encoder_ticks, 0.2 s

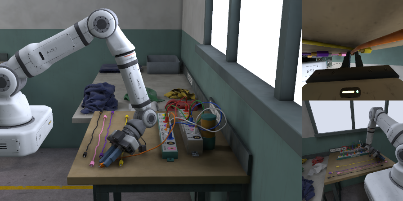R joints 2 55 108 -38 71 -12, 414 -140 875, -63 -56 -53, 67 -75 0, 13. Torso joints 569. Camera 532 -1305 1420, 3 96 -27, 100 -3 0
2066,2676,3274,1615,2854,1907,13,569

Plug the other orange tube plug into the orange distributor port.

2067,2676,3274,1615,2854,1907,0,569
